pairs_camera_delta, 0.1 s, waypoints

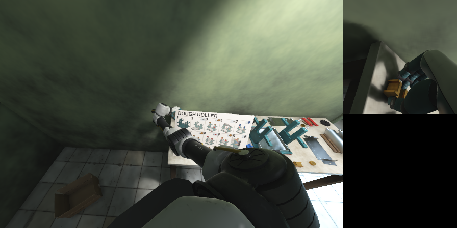R 45 29 930, 43 69 58, 33 -72 61, 18, tips 16 30 125, 21 63 127, 3 64 127, -12 74 121, -27 76 109. Base. Head -34 47. Camera 720, 0 -68 -73

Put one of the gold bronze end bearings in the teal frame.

position x=-3 y=-2 z=-4 rotation rx=-0.1 ry=+0.0 rz=+0.0 grip=-14 thumb thumb_x=-1 thumb_y=+13 thumb_z=-4 index index_x=+0 index_y=-6 index_z=-2 middle middle_x=+1 middle_y=-4 middle_z=-1 ring ring_x=+0 ring_y=+1 ring_z=+0 little little_x=+0 little_y=+0 little_z=+0 | base forward=+0 left=+0 turn_left=+0.1 | head pan=+0.1 tilt=-0.1
